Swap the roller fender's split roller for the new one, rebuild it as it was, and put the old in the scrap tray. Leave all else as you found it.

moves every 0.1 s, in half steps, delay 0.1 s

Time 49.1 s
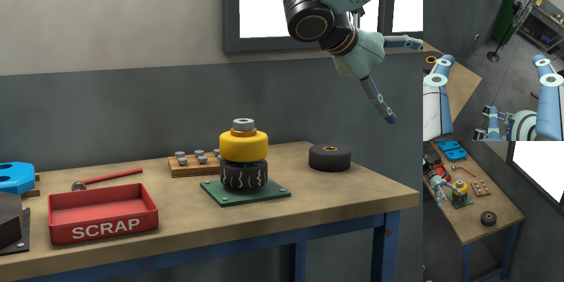C514 R585527478572550548551508414142t500418647i571541647m429541647e604457405

hold
B501502498
B503507494
B506515489
B508522483
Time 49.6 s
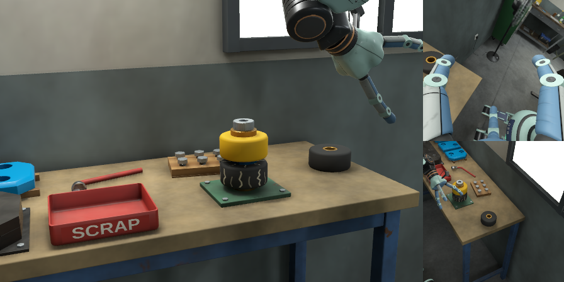C514 R584527479573550547550508414142t500418647i571541647m429541647e603457405

B510527479
B512531476
B513532474
B513532474
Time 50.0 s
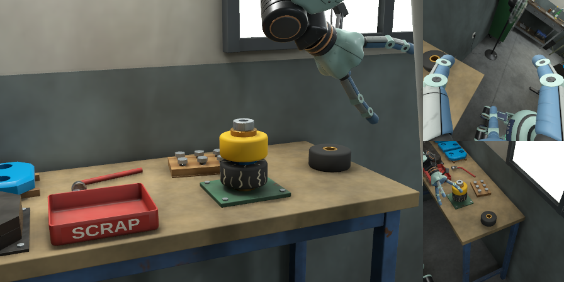C514 R576527478576550542544508411142t500418647i571541647m429541647e591457404

B513530476
B511526479
B508521483
B505515488
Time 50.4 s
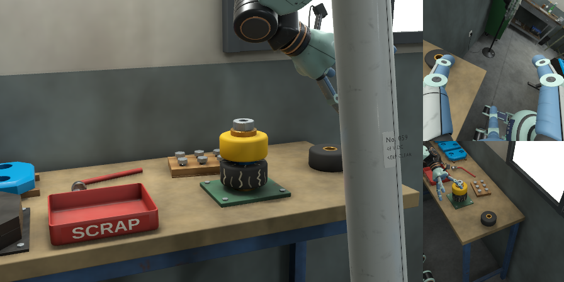C514 R568527479578550537538508408142t500418647i571541647m429541647e578457403

B503507494
hold
hold
hold
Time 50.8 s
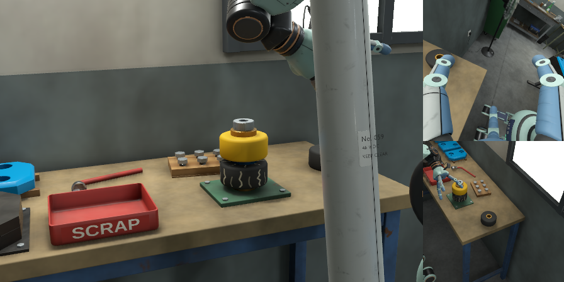C514 R566527479579550535536508407142t500418647i571541647m429541647e573457404

hold
hold
hold
Rt500501500i499500500m501500500
R496498502504502504500t500504501i495497502m505497502
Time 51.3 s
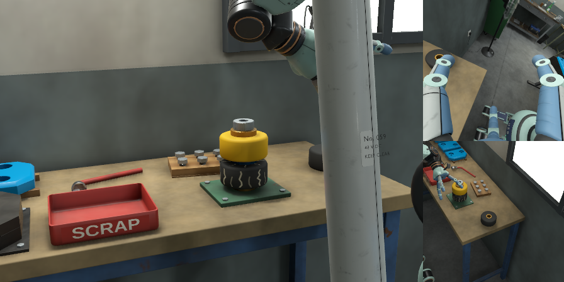C514 R567527479579550535536508407142t500418647i571541647m429541647e574457404

R494498504509506507500t500512504i485491505m515491505
R491496509513510515500t500504499i497498499m503498499
R485496511518512523500
R483496511520514527500t500499498i503502497m497502497
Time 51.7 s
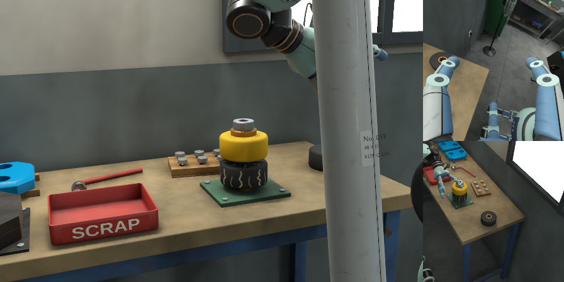C514 R565527480577553535532516406127t500427649i561535650m439535650e574457403

R485494511520514527500t500502500i499499499m501499499
R485494513520514529500t500505500i496498500m504498500
R485496513520516529500t500506500i496498500m504498500
R483498511518518529500i496498500m504498500
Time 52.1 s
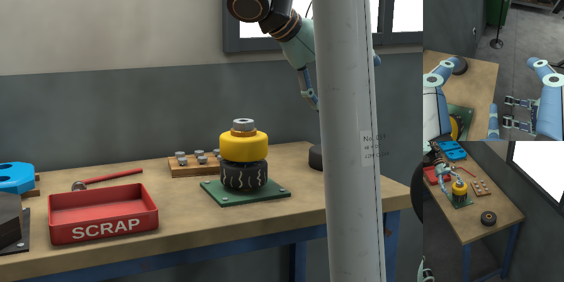C514 R561526483569563536516535408128t500427647i562536647m438536647e575456402

R483498511518518529500t500508500i492495500m508495500
R483496511516518529500t500502501i494496501m506496501
R485496511516518529500t500510501i484491501m516491501
R483498511516518529500t500505499i497498499m503498499
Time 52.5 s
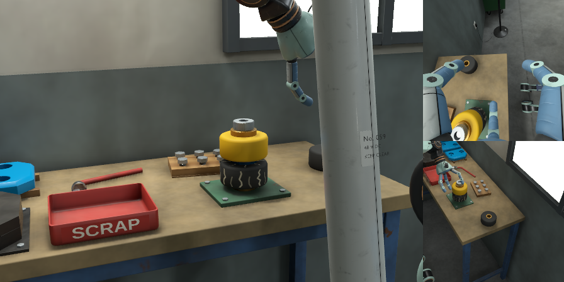C514 R558526485560571536495549413112t500435647i555532647m445532647e576456401

R483500509514518527500t500507499i499499499m501499499
R483500509512520529500t500506499i499500499m501500499
R483500511512520529500t500501500i490495499m510495499
R483500509512520529500t500501500i497498500m503498500
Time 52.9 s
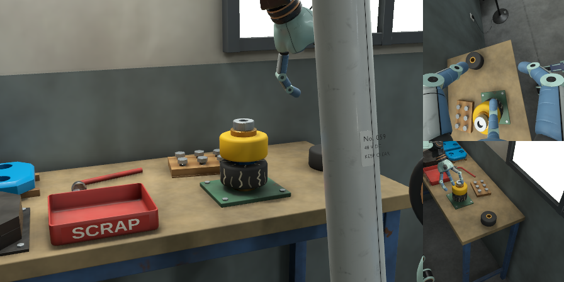C514 R553525488549579537471555421098t500443647i549528647m451528647e577456399

R481500509510522529500t500508500i496497500m504497500
R481500509510522529500t500505500i493496500m507496500
R483502509510522529500t500511499i483490497m517490497
R483502509508522529500t500504500i496498500m504498500
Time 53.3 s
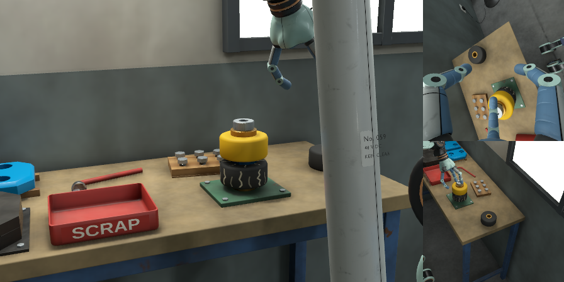C514 R549526490537585537447552433082t500449647i542524647m458524647e578456398

R483504509506522530500t500505500i498499501m502499501
R481504509506522530500t500505500
R482504507506522530500i499499500m501499500
R482504507504522530500t500505500
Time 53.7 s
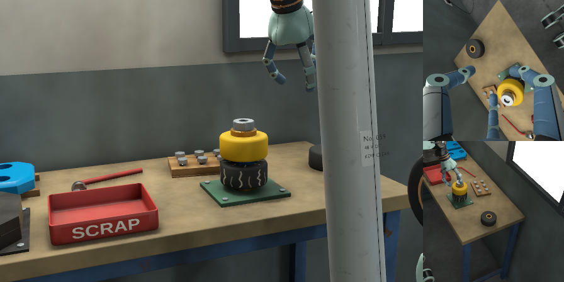C514 R545527492523590537427541446067t500456646i535520647m465520647e578456397

R482504507502522526500t500505499i491495498m509495498
R488502505501514516500t500502500i499500500m501500500
R496502502
hold
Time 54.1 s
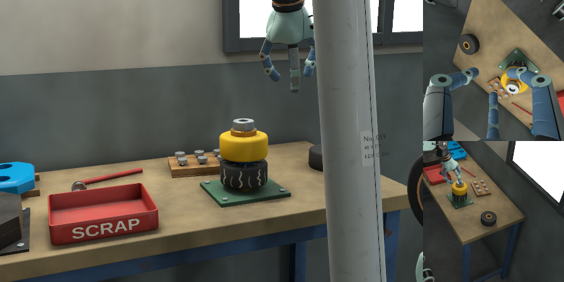C514 R541527493512592537413528459056t500462646i530517646m470517646e578455397

hold
R492502503501510512500
R484506505502520526500
R480506507500522530500
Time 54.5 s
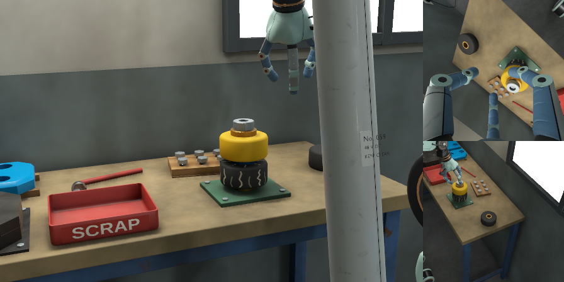C514 R540528494510592537411525462061t500461646i533519646m467519646e578455397

R480506507498522530500
R480508507498524528500
R480510507496526528500
R478510508494526525500
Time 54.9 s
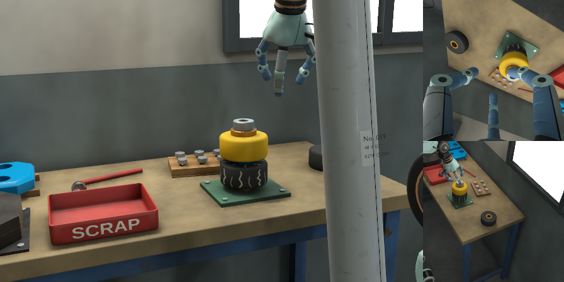C514 R536529495495593536402504478061t500461646i533519646m467519646e578455396

R476510508489526521500
R474510508485528515500
R474510508481530509500
R474510508478530504500
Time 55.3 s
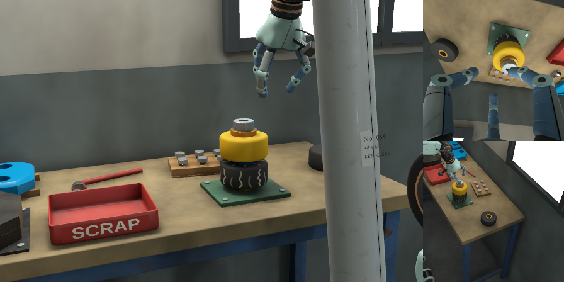C514 R530531497488594531401487500061t500461646i533519646m467519646e575456400

R474510508480530501500
R474512508480532499500
R474512506480532497500
R474512506480530497500
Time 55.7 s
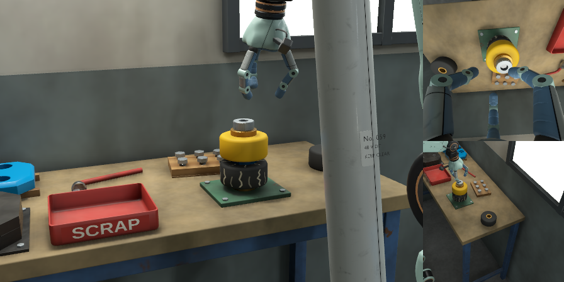C514 R525534498492598519404487525061t500461646i533519646m467519646e570459411

R474512508482530495500
R472512506482532495500
R474512506484530495500
R480510505490522495500
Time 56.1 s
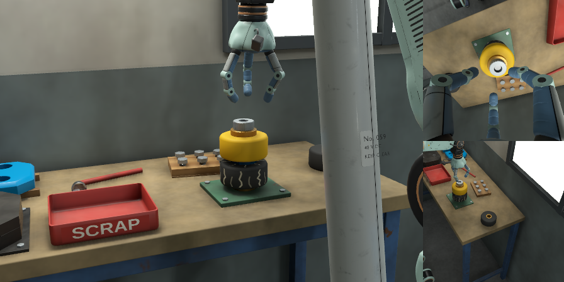C514 R519537499497600505413495549061t500461646i533519646m467519646e564463421

R488506503494522496500
R494502500498552500500
R498502498500586500500
R500500500500604498500
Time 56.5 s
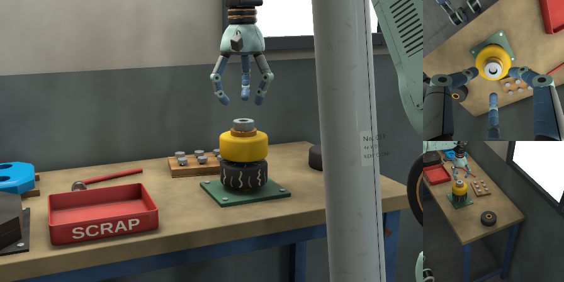C514 R517538500500600500429500570061t500461646i533519646m467519646e560466425

R500500500500606498500
R500500500500606500500
R500500500500598500500
R502500500500560500500
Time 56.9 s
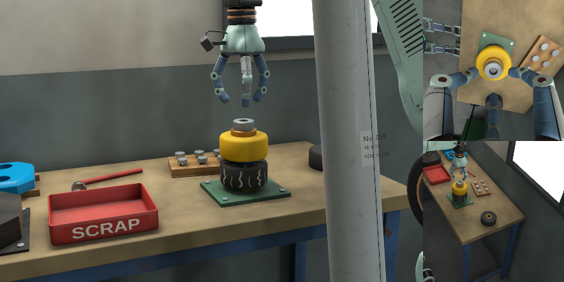C514 R516538500500600500500500600061t500461646i533519646m467519646e560466425

R500500500500522500500
hold
hold
R502512500i499499500m501499500
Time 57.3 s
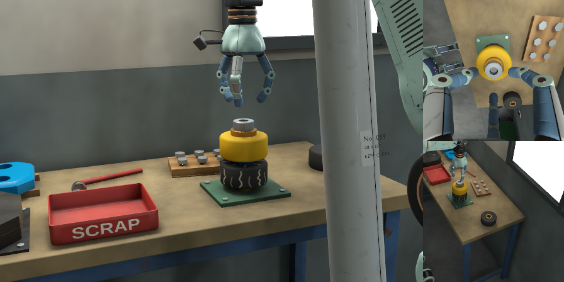C514 R516538500500600500527500596061t500461646i533519646m467519646e560466425

R502528500t500504499i495497499m505497499
R502546500t500500501i499500500m501500500
R502554500i501501500m499501500
R500548500t500499501
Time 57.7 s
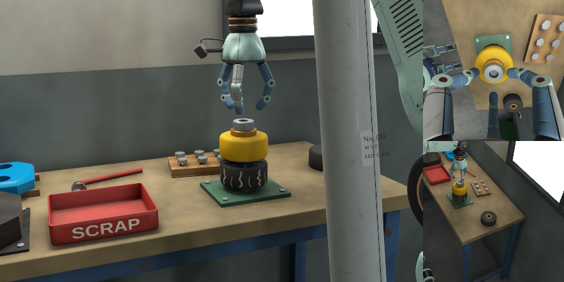C514 R517544500500600500527500596056t500463646i531518646m469518646e560466426

R500532500
R500516498
hold
hold
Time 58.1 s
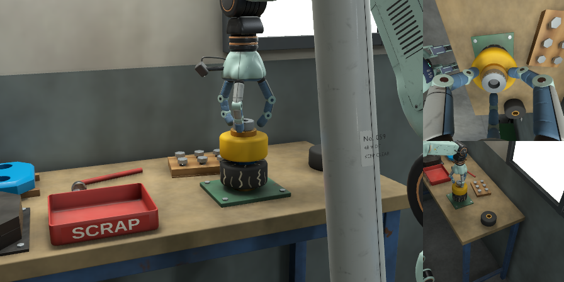C514 R517552500500600500527500596060t500462647i532519646m467519646e559467427

Rt500507499i496497500m504497500
Rt500513499i490494500m510494500
Rt500513500
Rt500505500i491495500m509495500
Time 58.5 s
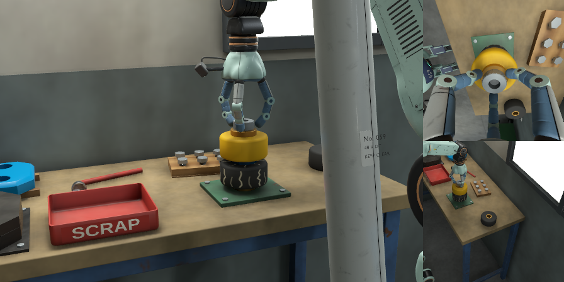C514 R517552500500600500527500596044t500471646i527516646m473516646e560467427

Rt500499500i501500500m501500500
Rt500510496i488493495m511493495
Rt500521491i476486487m523487487
Rt500524489i471484484m527484484
Rt500518492i477487488m522487489
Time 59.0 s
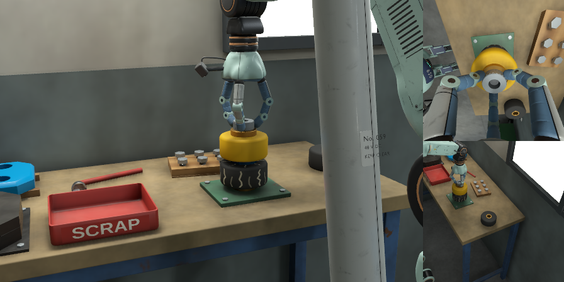C514 R517552500500600500527500596037t500475646i524514646m477513646e560467427

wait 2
R500498502500484500500
R500498502500464500500
R500498502500448500500t500519491i476485487m525488487
R500498502500436500500t500522489i476482485m530489484
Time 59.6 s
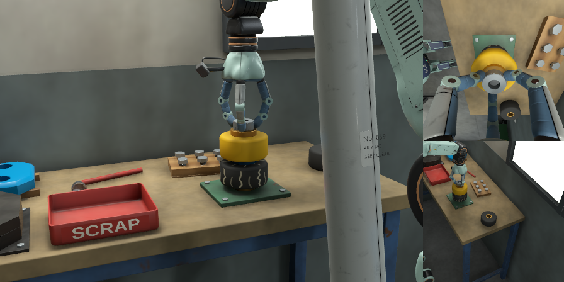C514 R517552500500600500514500599037t500475646i522516646m475511646e559467427

R500498502502416502500t500524487i475478483m535489481
R500498504502398502500t500526487i475477482m536489480
R500498504500390502500m536489480
R498498502500390502500i472480482
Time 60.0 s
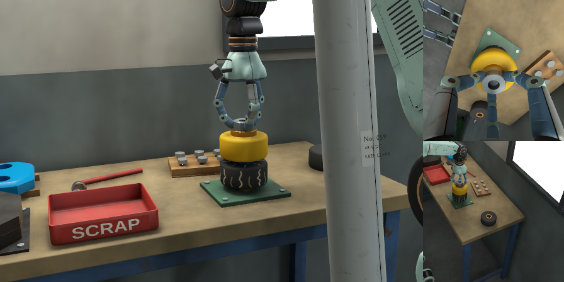C514 R517552500500600500456500590037t500475646i522514646m475512646e559467427

R498498502500388502500i470482481m532486481
R496498500500390502500
R496498500500390502500
R496498500500388502500
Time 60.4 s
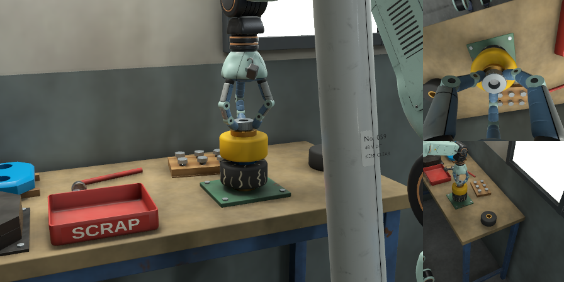C514 R517551500500600500404500529036t500475646i524513646m477513646e559467427

R496498500502390502500
R496498498502388502500
R496498498500388502500
R496498498500392500500
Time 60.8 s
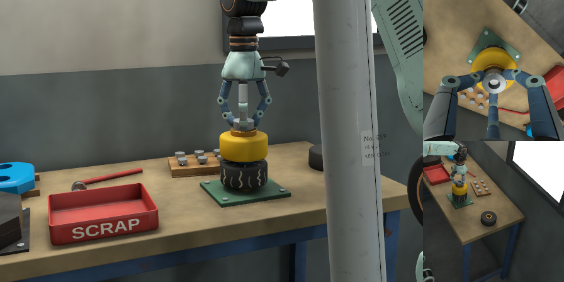C514 R517551500500600500414500449036t500475646i524513646m477513646e559467427

R498498498500392502500
R498498498500390502500
R498498498500390502500
R498498498500396502500
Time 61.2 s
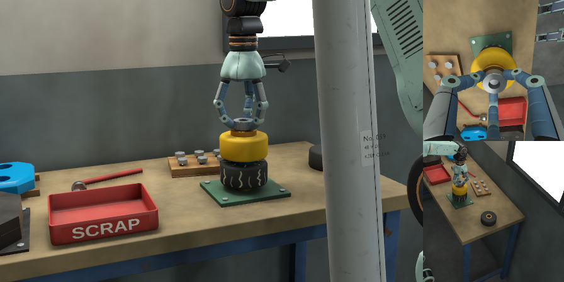C514 R517551500500600500478500402036t500475646i524513646m477513646e559467427

R500498498500434500500
hold
hold
hold
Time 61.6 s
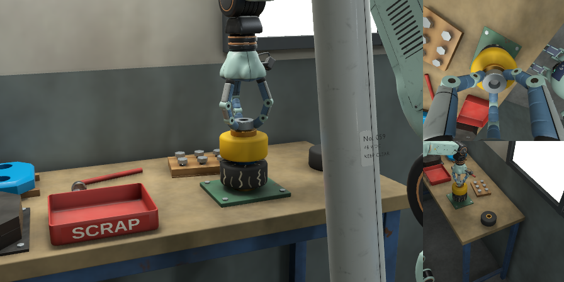C514 R517551500500600501527500404036t500475646i524513646m477513646e559467427

R500498498498500500500t500513494i483490492m517492492
Rt500501500i499500500m501500500
Rt500498500i501501500m498501500
Rt500496500i503502500m497502500
Rt500492500i506503500m494504500
